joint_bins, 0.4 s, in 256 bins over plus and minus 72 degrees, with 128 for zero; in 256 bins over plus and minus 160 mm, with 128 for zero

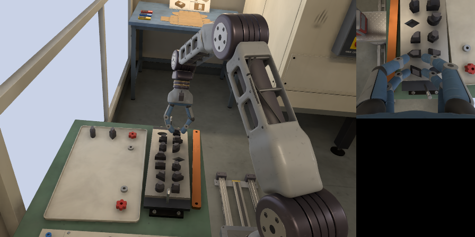R joints 71 49 79 9 79 -75, 507 -514 892, 1 47 -88, 100 -1 0, 24, tips 18 -20 146, 18 20 147, -18 20 146, -18 -20 146. Torso joints 385. Base. Camera 576 342 1518, -7 -83 -56, -100 1 10

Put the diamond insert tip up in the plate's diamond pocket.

125 126 124 131 132 136 49 128 128 128 128 128 128 128 128 128 128 128 128 128 128 128 128
